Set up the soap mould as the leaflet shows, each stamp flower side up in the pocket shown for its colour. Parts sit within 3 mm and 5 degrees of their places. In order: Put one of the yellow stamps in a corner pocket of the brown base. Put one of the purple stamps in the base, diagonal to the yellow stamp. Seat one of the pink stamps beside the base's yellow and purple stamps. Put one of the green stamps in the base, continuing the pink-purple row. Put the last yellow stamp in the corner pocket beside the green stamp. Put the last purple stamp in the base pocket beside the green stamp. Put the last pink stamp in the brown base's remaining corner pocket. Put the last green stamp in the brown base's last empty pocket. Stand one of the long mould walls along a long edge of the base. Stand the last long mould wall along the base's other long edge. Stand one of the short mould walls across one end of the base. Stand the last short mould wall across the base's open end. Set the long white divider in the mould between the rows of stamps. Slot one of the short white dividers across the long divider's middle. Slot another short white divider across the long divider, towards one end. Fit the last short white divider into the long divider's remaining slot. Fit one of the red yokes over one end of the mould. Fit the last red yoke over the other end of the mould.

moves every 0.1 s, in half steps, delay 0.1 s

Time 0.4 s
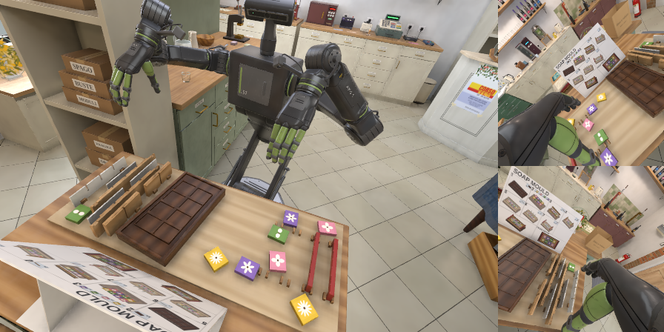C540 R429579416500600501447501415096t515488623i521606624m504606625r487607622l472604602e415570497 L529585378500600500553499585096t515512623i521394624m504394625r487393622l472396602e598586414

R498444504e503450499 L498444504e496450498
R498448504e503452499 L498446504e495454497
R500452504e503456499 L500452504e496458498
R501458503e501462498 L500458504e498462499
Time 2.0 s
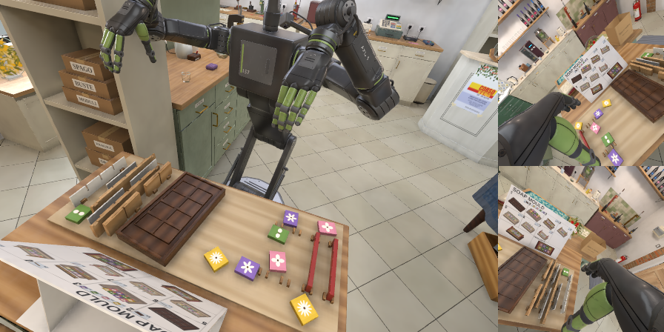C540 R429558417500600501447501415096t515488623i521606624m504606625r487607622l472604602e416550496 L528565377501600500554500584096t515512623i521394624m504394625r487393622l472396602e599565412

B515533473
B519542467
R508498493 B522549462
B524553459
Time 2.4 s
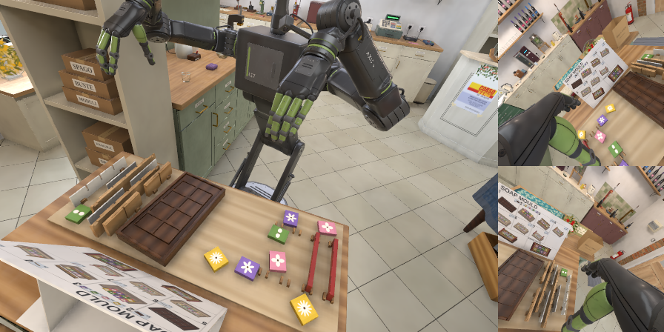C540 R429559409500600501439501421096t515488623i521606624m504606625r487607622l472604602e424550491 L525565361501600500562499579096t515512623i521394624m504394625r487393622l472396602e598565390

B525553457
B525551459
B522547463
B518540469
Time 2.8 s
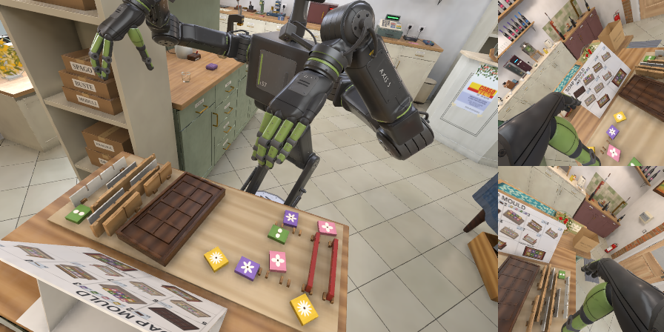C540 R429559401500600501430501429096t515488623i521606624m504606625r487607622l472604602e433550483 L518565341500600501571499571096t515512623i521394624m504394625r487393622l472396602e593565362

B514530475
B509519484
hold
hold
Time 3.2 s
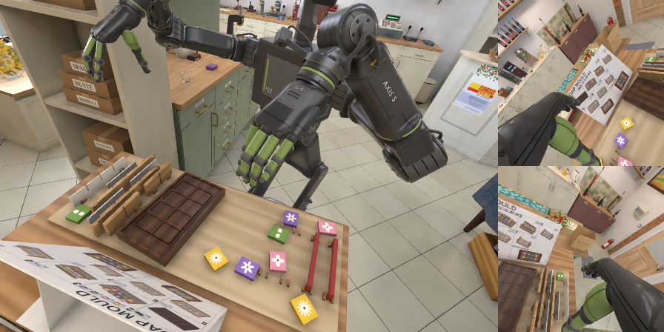C540 R428559398500600501426501433096t515488623i521606624m504606625r487607622l472604602e436550481 L514565334501600501574499567096t515512623i521394624m504394625r487393622l472396602e590565350

hold
hold
hold
hold
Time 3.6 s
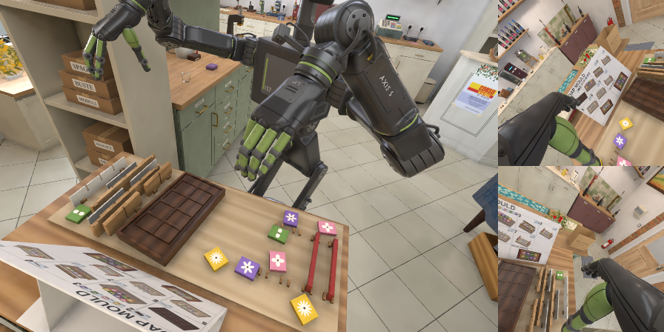C540 R428558399501600501426501433096t515488623i521606624m504606625r487607622l472604602e437550480 L514565335501600500574500567096t515512623i521394624m504394625r487393622l472396602e591565351

hold
L500496504
hold
hold
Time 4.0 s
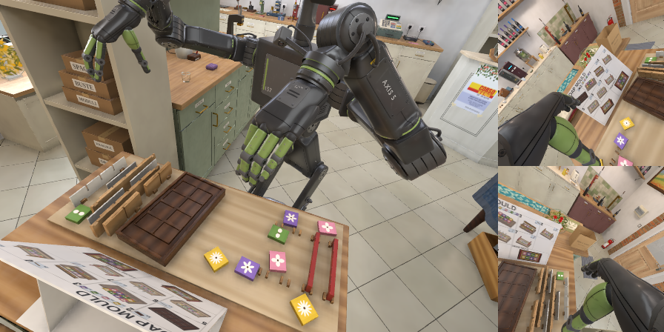C540 R428558399500600501426501432096t515488623i521606624m504606625r487607622l472604602e437550480 L514565335500600500574499567096t515512623i521394624m504394625r487393622l472396602e591565350

hold
Lr500502500
Li501500500m501500500r500520501l501508504
R501498503 L501498503i502500500r501551487l503537506
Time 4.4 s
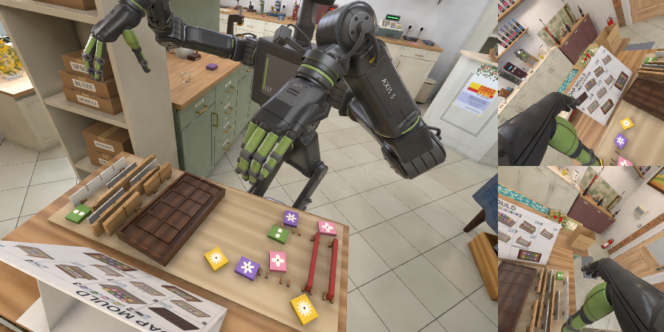C540 R428559399500600501426501433096t515488623i521606624m504606625r487607622l472604602e437550480 L514565335500600500574499567096t515512623i521394624m504394625r487399622l472397603e591565350

Li502500500m502500500r502562458l507561486
Lr502542447l506553460
Lr502515462l505527456
Ll501504474
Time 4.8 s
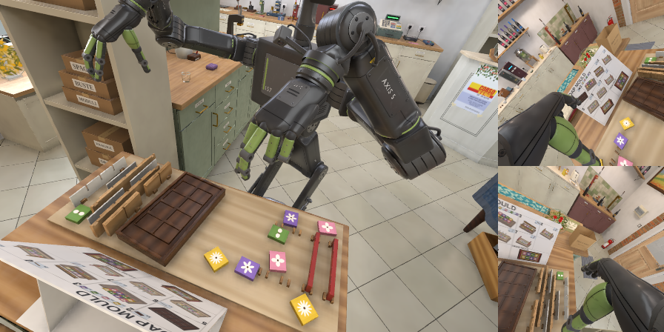C540 R428558399500600501426501433096t515488623i521606624m504606625r487607622l472604602e437550480 L514565335500600500574499567096t515512623i523394624m506394625r490460572l479462572e591565350

Ll500500491
L498500504r500500498
L494508504500508500500r500500498l500500498
L487522505500518500500t500495501i501507501m500506500r500500497l500499497
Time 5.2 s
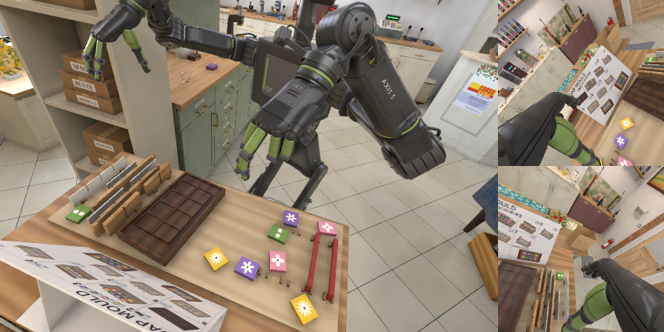C540 R428558399500600501426501433096t515488623i521606624m504606625r487607622l472604602e437550480 L513566335501600500576499565096t515512623i523394624m506394625r490460568l479462562e591566350

L476548504500532500500t500488501i500515501m500512500
L468572507500544500500t500488501i500514501m500512500
L466586506499550502500t500489500i500504500m500511500
L466590506499552502500t500495500i500503500m500505500
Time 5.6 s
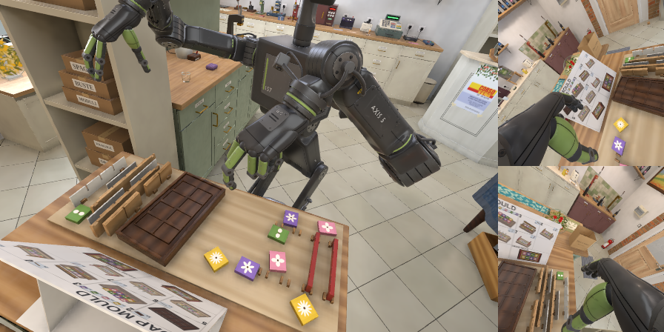C540 R428558399500600501426501433096t515488623i521606624m504606625r487607622l472604602e437550480 L507580335501600500592499540076t515499624i523409626m506407625r490460566l479461560e593573351

L468592507500554500500t500496500m500501500
L468594507500556500500t500489501i500507500m500504500r500499498l500500498
L471596506499556502500t500496500i501500500m500502500r500499500l500500499
L472596507499554502500t500502500i500499500m500501500r500500501
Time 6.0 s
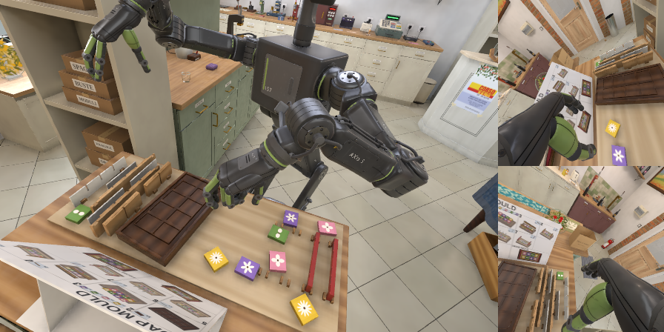C540 R428558399500600501426501433096t515488623i521606624m504606625r487607622l472604602e437550480 L500601336501600500600499500063t515490625i524413626m506412625r490460565l479461559e591583352

L475596506499554502500
L478596505499554502500
L480596506500556500500t500501500
L480596506500556500500
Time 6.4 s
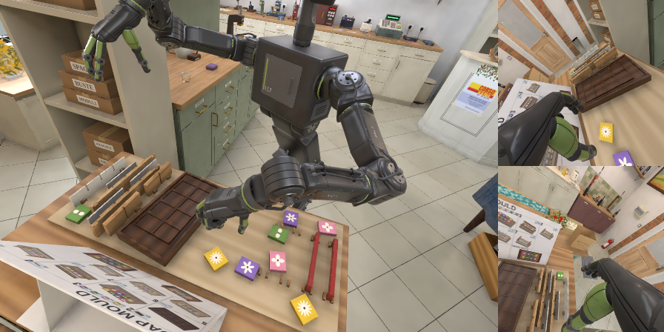C540 R428558399500600501426501433096t515488623i521606624m504606625r487607622l472604602e437550480 L495623337500600501592500461070t515496625i523411626m506411625r490460566l478461559e583591354

L482598505499554502500
L489596506497552501500e437520513
L493582506497546501500
L497562503497538501500
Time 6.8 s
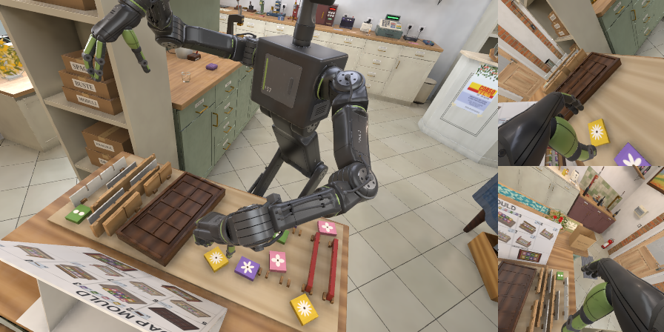C540 R428558399500600501426501433096t515488623i521606624m504606625r487607622l472604602e437550480 L492643337500600501571500429070t515496625i523411626m506411625r490460566l478461559e570596357

L498540504500524500500
L501520503500512500500
hold
L501498503498502499500
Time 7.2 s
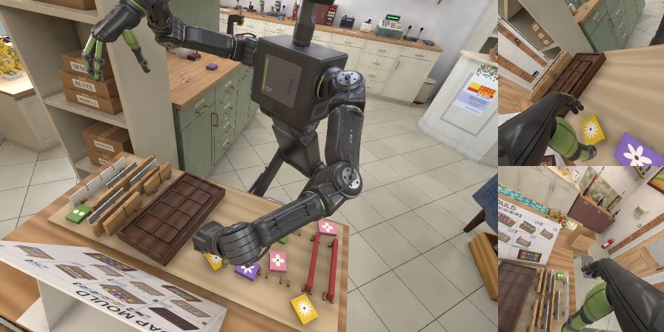C540 R428559399500600501426501433096t515488623i521606624m504606625r487607622l472604602e437550480 L492649337500600501562501421070t515496625i523411626m506411625r490460566l478461559e565597358

L501496503
hold
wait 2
L500496504
L502494505
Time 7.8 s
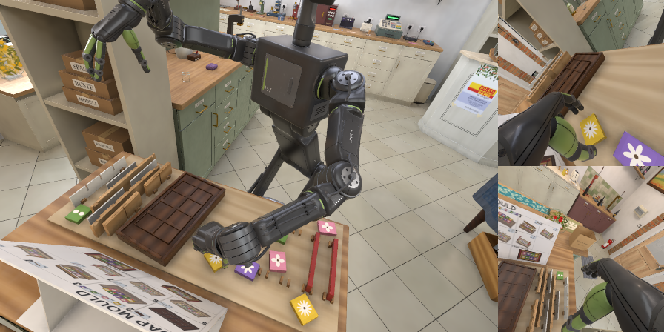C540 R428558399500600501426501433096t515488623i521606624m504606625r487607622l472604602e437550480 L492649337500600500561500421070t515496625i523411626m506411625r490460566l478461559e565597358

hold
hold
hold
L501518503
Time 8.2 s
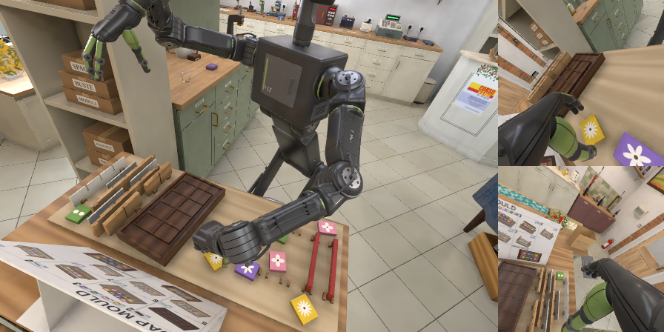C540 R428558399500600501426501433096t515488623i521606624m504606625r487607622l472604602e437550480 L492649337500600500561500421070t515496625i523411626m506411625r490460566l478461559e565597358

L502536501499502502500
L504536502
L502524501
L501510503
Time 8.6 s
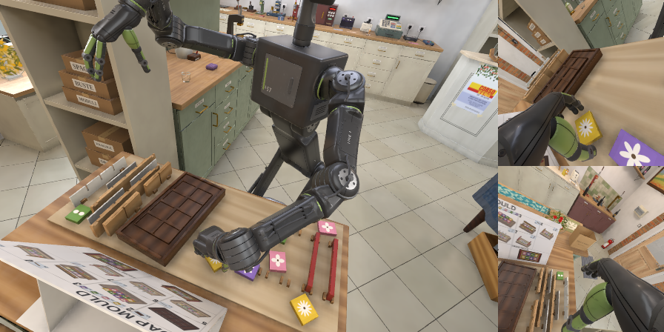C540 R428559399500600501426501433096t515488623i521606624m504606625r487607622l472604602e437550480 L492656337500600500561500421070t515496625i523411626m506411625r490460566l478461559e564600359

hold
hold
Lt500496500i500504500m500505500
hold
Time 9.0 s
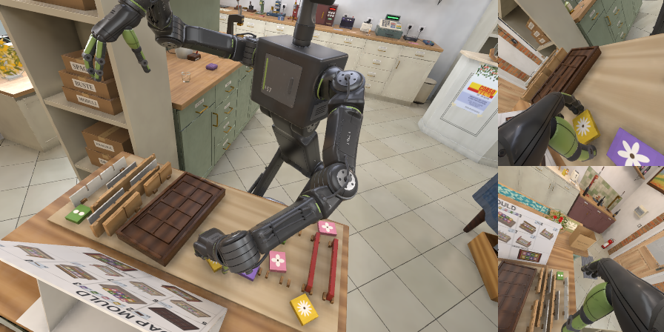C540 R428558399500600501426501433096t515488623i521606624m504606625r487607622l472604602e437550480 L492657337500600500561500420069t515495625i523412626m506412625r490460566l478461559e564600360

Lt500496500i500504500m500505500
Lt500496500i500504500m500505500
Lt500496500i500504500m500505500
Lt500496500i500504500m500505500
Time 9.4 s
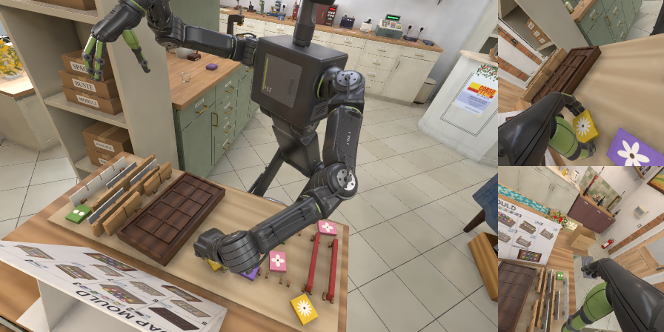C540 R428558399500600501426501433096t515488623i521606624m504606625r487607622l472604602e437550480 L492657337500600500561500421057t515490625i523417626m506419625r490460566l478461559e564600360

Lt500496500i500505500m500505500
Lt500501500i500505500m501500500
Li500505500
Lt500496500i500501500m500502500
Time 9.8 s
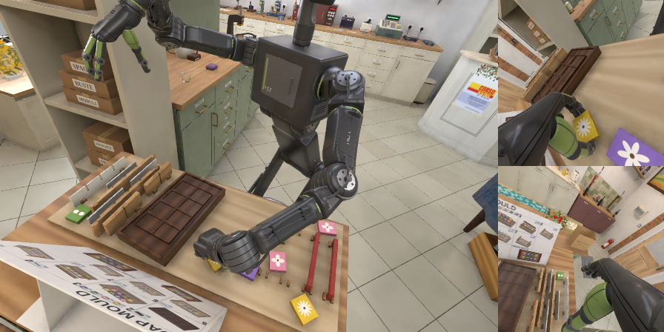C540 R428558399500600501426501433096t515488623i521606624m504606625r487607622l472604602e437550480 L492657337500600500561500421055t515490625i523421626m507420626r490460566l478461559e564600360

Lt500490499i500501499m500505499r500499498l500500499
Lt501485498i500503499m499507498r500500497l501500497
L501496503t501488499m500506499
L499484506500498500500t501488499i500507500m500507499r500500497
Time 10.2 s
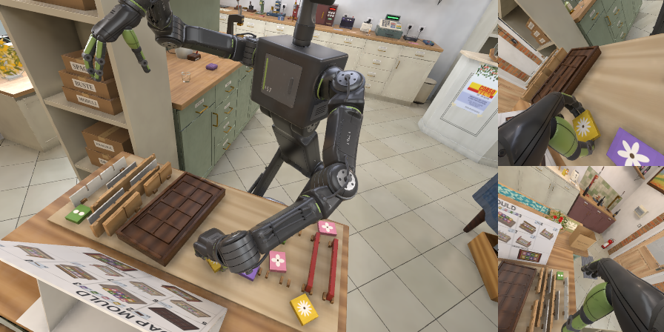C540 R428558399500600501426501433096t515488623i521606624m504606625r487607622l472604602e437550480 L492657337500600500561500421052t515487624i524420625m506421625r491460564l479461557e564600360

L497470512500496500500t500488499r500500497l500500498
L485458533500492500500l500500498
L472452555500486500500i499506499r500500497l500499498
L461456575500484500500e514502498
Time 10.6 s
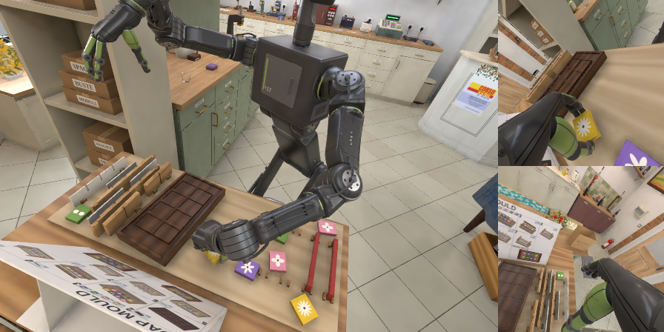C540 R428558399500600501426501433096t515488623i521606624m504606625r487607622l472604602e437550480 L489649343500600500566500424052t515488624i524421626m507421626r491460560l479460554e568600359

L457464584500482500500r499500497l500499498
L455470587500482500500
L455476587500482500500
L453480588503482497500t501488499r500499499l500499498
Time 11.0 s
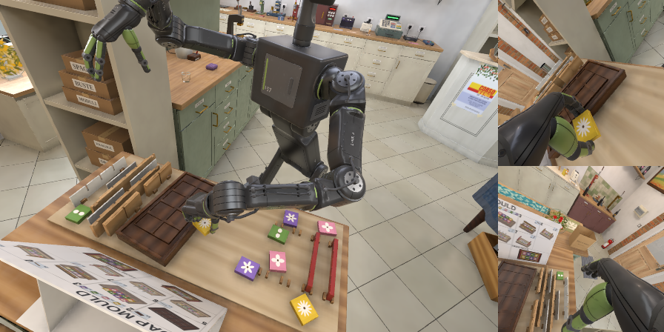C540 R428558399500600501426501433096t515488623i521606624m504606625r487607622l472604602e437550480 L479643361500600500575500434052t515488624i524421625m507421626r490460558l478459552e568601359

L453482588504482495500
L453484588503484493500
L453488588503484493500r500499499
L453492588503482493500
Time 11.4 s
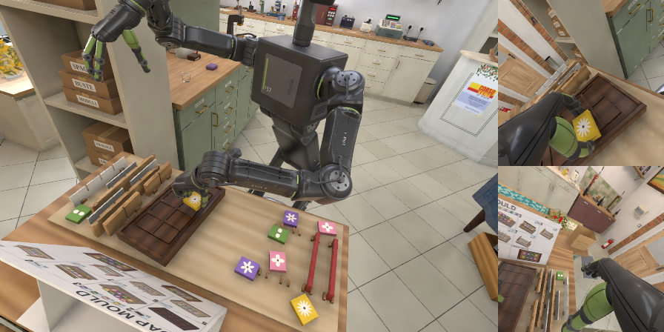C540 R428558399500600501426501433096t515488623i521606624m504606625r487607622l472604602e437550480 L469640380505600503583497444052t515488624i524421625m507422626r490459557l478458551e559603362

L454498585504482491500
L461504575503486493500r500498499e450500523
L471510557503488495500
L482510534502492496500
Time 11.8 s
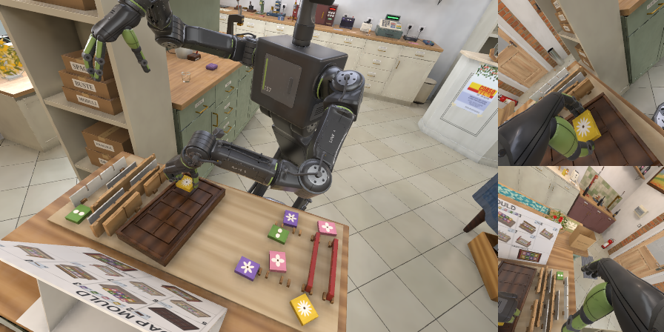C540 R428558399500600501426501433096t515488623i521606624m504606625r487607622l472604602e437550480 L460641396510599506588494453052t515488624i524421625m507422626r490457556l478458551e549604367

L495510515501496498500
hold
hold
L502498501
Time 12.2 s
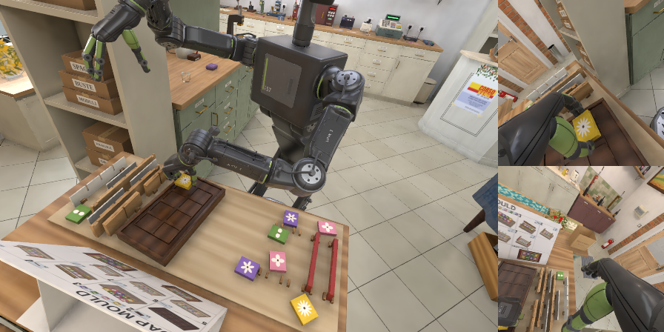C540 R428559399500600501426501432096t515488623i521606624m504606625r487607622l472604602e437550480 L460643397511599506589493455052t515488624i524421625m507422626r490457556l478458551e548604368

hold
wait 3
L503498499
hold
hold
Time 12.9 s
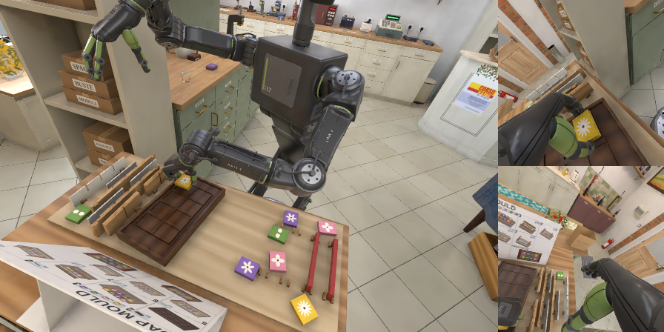C540 R428559399500600501426501433096t515488623i521606624m504606625r487607622l472604602e437550480 L459643397511599506589493455052t515488624i524421625m507422626r490457556l478458551e548604368

hold
L502510501497502501500
L502522501495504502500
L502522501
L500516500
